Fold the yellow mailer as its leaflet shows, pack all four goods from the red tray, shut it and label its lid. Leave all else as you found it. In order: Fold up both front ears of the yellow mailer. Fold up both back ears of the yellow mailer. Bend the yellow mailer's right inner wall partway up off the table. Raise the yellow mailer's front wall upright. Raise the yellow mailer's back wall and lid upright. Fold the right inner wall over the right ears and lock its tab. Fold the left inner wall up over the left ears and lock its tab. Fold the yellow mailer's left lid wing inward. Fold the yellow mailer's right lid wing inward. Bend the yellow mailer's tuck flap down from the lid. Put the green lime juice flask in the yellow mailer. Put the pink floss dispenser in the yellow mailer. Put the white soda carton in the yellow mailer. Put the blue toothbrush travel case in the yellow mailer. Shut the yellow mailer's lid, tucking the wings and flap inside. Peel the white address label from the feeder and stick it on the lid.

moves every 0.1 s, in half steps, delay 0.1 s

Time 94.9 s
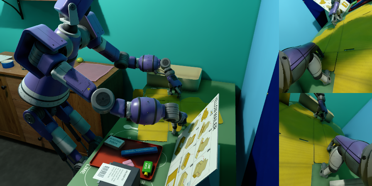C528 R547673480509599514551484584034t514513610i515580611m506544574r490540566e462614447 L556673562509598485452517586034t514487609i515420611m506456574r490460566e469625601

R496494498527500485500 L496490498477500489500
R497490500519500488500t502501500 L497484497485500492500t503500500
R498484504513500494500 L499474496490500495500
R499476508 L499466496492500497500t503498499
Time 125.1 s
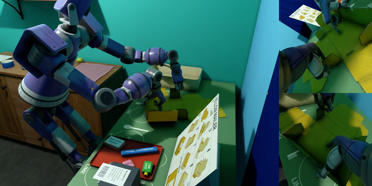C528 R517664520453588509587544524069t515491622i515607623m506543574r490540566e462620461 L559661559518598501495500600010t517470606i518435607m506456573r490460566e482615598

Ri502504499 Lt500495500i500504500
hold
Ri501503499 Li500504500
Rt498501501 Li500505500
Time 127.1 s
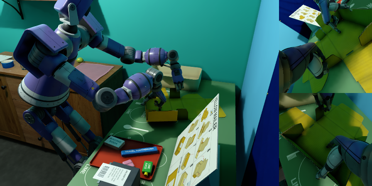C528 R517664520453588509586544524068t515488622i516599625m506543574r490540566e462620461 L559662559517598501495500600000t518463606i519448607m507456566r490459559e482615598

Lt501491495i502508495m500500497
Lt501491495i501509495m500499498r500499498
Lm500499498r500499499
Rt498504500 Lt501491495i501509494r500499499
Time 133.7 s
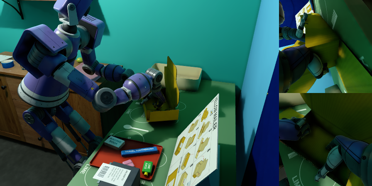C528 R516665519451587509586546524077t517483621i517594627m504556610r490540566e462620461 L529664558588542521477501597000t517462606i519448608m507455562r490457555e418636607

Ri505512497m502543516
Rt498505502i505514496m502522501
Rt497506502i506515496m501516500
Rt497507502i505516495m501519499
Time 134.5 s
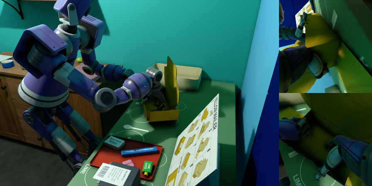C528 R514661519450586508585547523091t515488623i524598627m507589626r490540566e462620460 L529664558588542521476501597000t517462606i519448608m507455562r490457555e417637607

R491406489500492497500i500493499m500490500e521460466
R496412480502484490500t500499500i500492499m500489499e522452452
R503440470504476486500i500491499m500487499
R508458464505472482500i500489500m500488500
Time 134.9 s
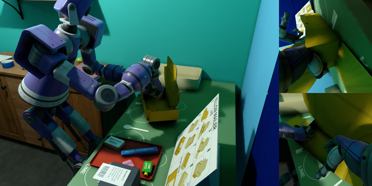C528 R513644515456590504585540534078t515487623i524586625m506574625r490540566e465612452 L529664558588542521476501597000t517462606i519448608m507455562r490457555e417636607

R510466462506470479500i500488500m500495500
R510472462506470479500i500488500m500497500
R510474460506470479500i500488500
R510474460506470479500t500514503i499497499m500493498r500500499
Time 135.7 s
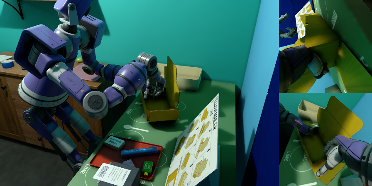C528 R517633496486599501570509571055t515497624i524568625m506567625r490540566e457611433 L529664558588542521476501597000t517462606i519448608m507455562r490457555e417636607

R513498451515472484500t500512500
R516504449517472485500t500513500
R516508449518472484500t500512500
R516510449518472484500t500513500
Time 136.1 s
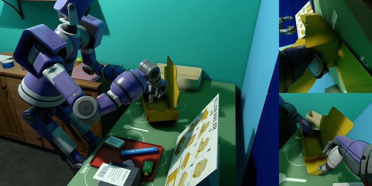C528 R520633485498599512553491584039t515513625i523567625m506567625r490540566e450613427 L529664558588542521476501597000t517462606i519448608m507455562r490457555e417636607

R516512449518474484500t500514500
R518512447518474484500t500511498i500495499m500495498r500500499
R519514446518472484500t501521494i499489497m499490496r500500497
R519524452518472487500t499500500i500501500m500501500r500500499
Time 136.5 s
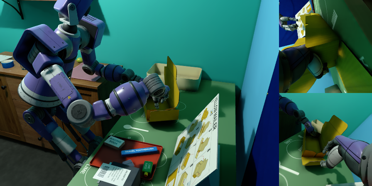C528 R524635474506596526533474591016t516530622i523562624m506562623r490540565e447614425 L529664558588542521476501597000t517462606i519448608m507455562r490457555e417636607

R517538459519470488500t500504500i500501500m500501501r500500499
R515550471518472490500t499492503i501507502m500507503r500500502
R513562481514474495500
R509550492509484498500
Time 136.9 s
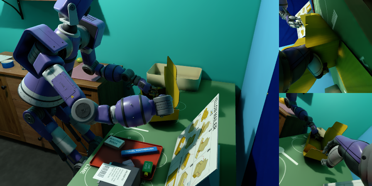C528 R527644468505591540512460591024t515528624i524567625m506567625r490540566e453613430 L529664558588542521476501597000t517462606i519448608m507455562r490457555e417636607

R504526499504492499500
hold
hold
R503504503
R501520513
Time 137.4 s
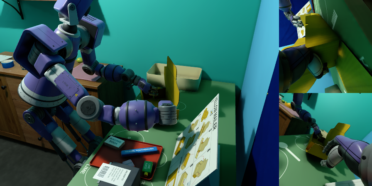C528 R527647468504591542509457590026t514526625i524567625m506568626r490540566e454613432 L529664558588542521476501597000t517462606i519448608m507455562r490457555e417636607

R500536524
R501546531
R502544533
R500524537503496500500
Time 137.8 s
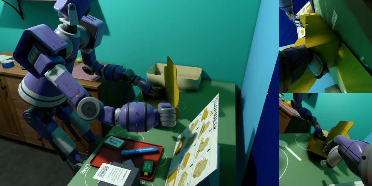C528 R526655472504591542509458590026t514526625i524567625m506568626r490540566e454616436 L529664558588542521476501597000t517462606i519448608m507455562r490457555e417636607

R500500543508492501500
R501484544510490499500
R500480548513490499500m501500499
R498484549513490499500
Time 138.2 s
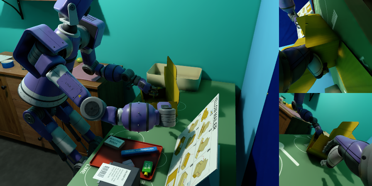C528 R526654481502588548504452588026t514526625i524567625m506567626r490540566e456617440 L529664558588542521476501597000t517462606i519448608m507455562r490457555e417636607

R498490552514490501500
R501498547511490501500i500501500
R501502544511490501500m500500501
R502506541506490500500
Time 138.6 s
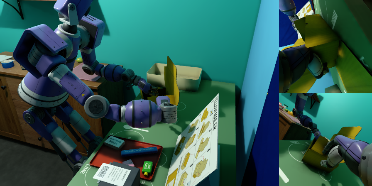C528 R525652492498583556497444583026t514526625i524566625m507567625r490540566e459617446 L529664558588542521476500597000t517462606i519448608m507455562r490457555e417636607

R502510536501494502500i500502501
R501516528497498500500i500503501
R500524524493498501500
R502532517486500499500i500501500m500503501
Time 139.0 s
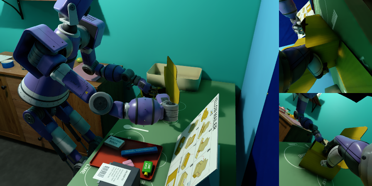C528 R525653499496582557494443582026t514526625i524568626m507565624r490540566e461617450 L529664558588542521476500597000t517462606i519448608m507455562r490457555e417636607

R504538510480500499500i500499500m499502501
R501538504476500500500
R501534504476500500500e496498493
R503522503483502499500i500498499
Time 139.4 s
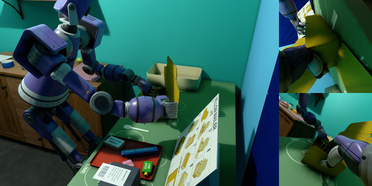C528 R525660500496589545493455589028t514526625i524569626m506569626r490540566e461617451 L529664558588542521476501597000t517462606i519448608m507455562r490457555e417636607

Ri500497499m500498500
hold
R502508496498500501500m500497500
hold
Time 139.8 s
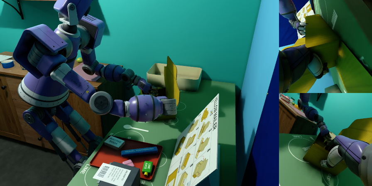C528 R525661501497591541493459591028t514526625i524568625m506569626r490540566e461617450 L529664558588542521476501597000t517462606i519448608m507455562r490457555e417636607

Ri499497499m501497499
hold
Rt501504500i500499500
R503510497t501506500i500501500m500498499
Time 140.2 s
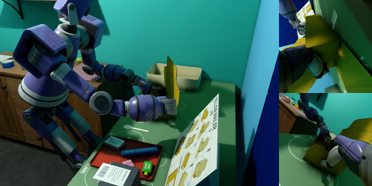C528 R525661501497591541493459591027t515527625i524568625m507569626r490540566e461617450 L529664558588542521476501597000t517462606i519448608m507455562r490457555e417636607

R503510497497500503500
Rt501507498i499496499m499495498
R502512499t502518494i499489497m499488496r500500497
R502512499497500503500t503529488i498483495m499483493
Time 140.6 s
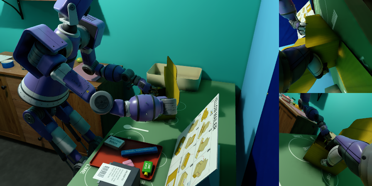C528 R525661501497592540492460591022t515530624i523567625m506567625r490541565e461617450 L529664558588542521476501597000t517462606i519448608m507455562r490457555e417636607

R502512499494500502500t503530488m499484494r500500497
R502514499487500501500t503529488r500500497
R502518499482502500500r500500497
R501520502477502501500i499489497r500501497
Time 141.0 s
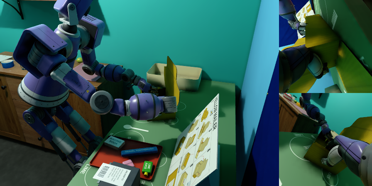C528 R525662500498595532491468594014t515534623i523562624m506563624r490542561e461617450 L529664558588542521476501597000t517462606i519448608m507455562r490457555e417636607

R500522500474502501500
R500522500474502501500t502526488r500501498
R502520499476502503500
R502520499477502501500
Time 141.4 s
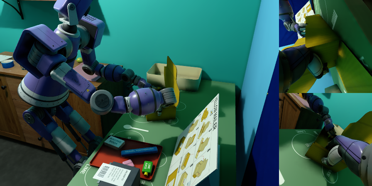C528 R525662500500599515491485598008t515536623i523559623m506560623r490545558e462615449 L529664558588542521476501597000t517462606i519448608m507455562r490457555e417636607

R502518499477502501500m500492497r500499499
R502518499486502502500t502526489i498491497m500490497r500499499
hold
hold
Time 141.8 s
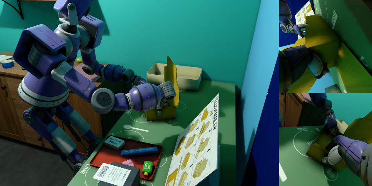C528 R525663500500600505491495599006t515537623i522558623m506558623r490544556e463614449 L529664558588542521476500597000t517462606i519448608m507455562r490457555e417636607

hold
R500516494513502502500t501524490m500493498r500499499 L504524507502498496500t502487493i503512492
R502514493525502504500t500520492i500495499m500495499 L504520507501496502500t501496498i501504498
R502514490531502505500t500517493i500496499m500496499 L502514506500496506500t500501500i500499500
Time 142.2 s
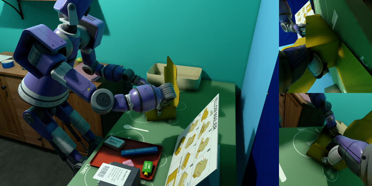C528 R525662500500599514491486599006t515537623i523558623m506559623r489544556e462616449 L528664559587544522475500597000t516462606i519448608m507455562r490457555e417637607

R502516490531502505500t499515494i500497499m500497499 L504508505498496507500t501502500i500499500
R502522493521502506500t499514495 L503496503496494511500t501502500i500498500
R500528494t498513495i500497499 L500484500495494515500t500503500
R499534496498504504500t501513496 L499476498495496518500t500506501i499492499m500501502r500501502
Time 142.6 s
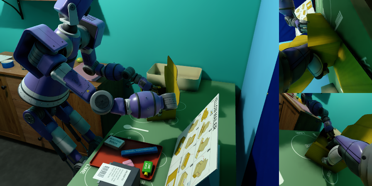C528 R525662500499596529490471595008t515536623i523559624m507559624r489544557e461617449 L528663559581553524471500596000t517465607i519446609m507455562r490457555e419637606

R497538500494504505500t501512496 L500474500493496519500t500505500i498492499m500501506r500501505
R497538503487502506500i499498500 L500474500493496522500t501502500i499494500r500503506
R496538501481502506500t500511497 L500476500494496521500m500500506r500502506
R497538500487502506500 Li500499500m500500506r500501505
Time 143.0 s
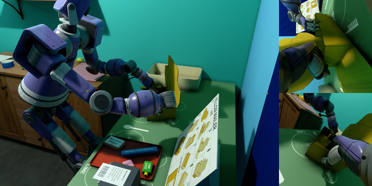C528 R525663500501598521490479597006t516536623i523558624m507558623r489544556e461617449 L526657559572565524469500595007t517469607i518438608m507456569r490460562e424636608

L503498500498498504500r500500504
R498536494497504508500m499498499 Lm499500503
L504502499
Lm500500501
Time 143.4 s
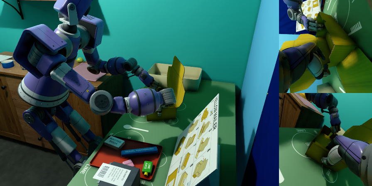C528 R525663500502598519491481598006t516536623i523558624m506558623r489544556e461616449 L526656559571567524468500595007t518469607i518437608m506457574r490460566e425636608

hold
hold
R496538495505494509500t500507498i500501500m501500500
R498540494509486511500t500505498i500502500m500501500
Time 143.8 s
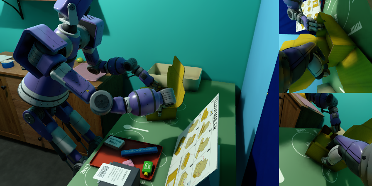C528 R525663500501598521488479597007t516536623i523558624m506558623r489544556e462616449 L526656559571567524468500595007t518469607i518437608m506457574r490460566e425636608

R498544494506486510500t499504499
R496546495504488510500t499503499i500502500m500501500r500499501
Rm500501501
R495544494495500510500t499503500r500499502
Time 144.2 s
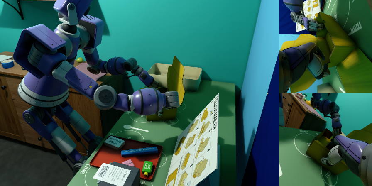C528 R526663500499597526479474594010t517535623i523561624m506559624r489544555e465613454 L526656559571567524468500595007t518469607i518437608m506457574r490460566e425636608

Rm500501501r500498503
Rt499502500i501501501
Rr501498504
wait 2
Rt499504499i500499500r500499505
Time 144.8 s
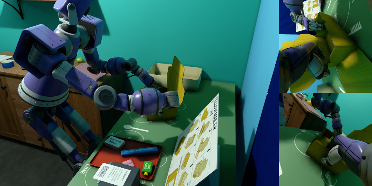C528 R526663500500597525478475594011t516535624i524561625m506560625r490543556e465613453 L526656559571567524468500595007t518469607i518437608m506457574r490460566e425636608

Rt499508497i499497499m500498499r500499504
Rt500510496i499496498m500497498r500499502
Rt500511496i499495498m500496498r500500501
Rt500511497i500496499
Rr500500501
Rt500514496i499495499m500496499r500499501
R495536494492506512500t501524490i498490496m500491496
R493530495491512511500t502529487i498488496m499489495
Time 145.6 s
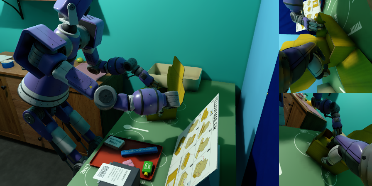C528 R526663500500597525479476595007t517536624i523559624m506558624r490544555e465613453 L526656559571567524468500595007t518469607i518437608m506457574r490460566e425636608

R495522497491514511500t503530486i498487495m499488494
R496516495491514511500
R497508497492514509500t503529486r500499500
R497502497492514507500m499490495
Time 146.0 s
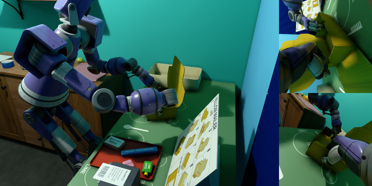C528 R526663500500598519487481597004t515537624i522556624m506556623r490544555e462616450 L527657559570567524468500595007t518469607i518437608m506457574r490460566e425636608

Ri499490496
Rt504531486i499489496m499488495
hold
hold
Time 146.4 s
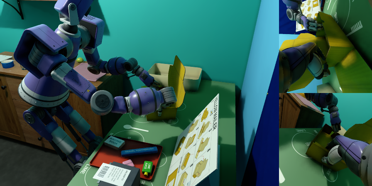C528 R526663500500599517492483598004t515537624i524556624m505556624r489543555e461616449 L527657559570567524468500595007t518469607i518437608m506457574r490460566e425636608

R499508498t504528487i498490496m500489494
R499512498503502503500t504524489i498492497m500491495
R499514496514502504500t503522491i498494497m500492496
R499514493524502506500t503520492i499495498m500494497
R499520493518502505500t503519493i500496499m500495498
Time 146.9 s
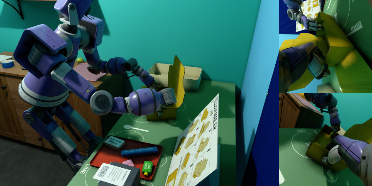C528 R525663500500597523492477597005t515536624i523556624m505556624r489543555e461617449 L527656559570567524468500595007t518469607i518437608m506457574r490460566e425636608

R499528498t503518494i500497499
R496534501500500506500t502517494m500496498
R496540501494502505500t501516494
R496540501485502508500
